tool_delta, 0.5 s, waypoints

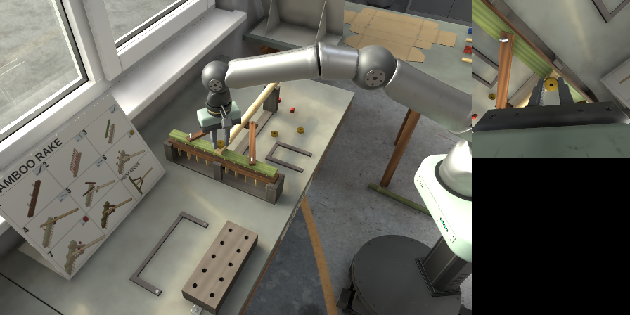R -47 737 771, 0 100 0, -93 0 -36, 23. Camera 878, 0 72 69, 100 0 0

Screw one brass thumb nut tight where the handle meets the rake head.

R500500507500500521477
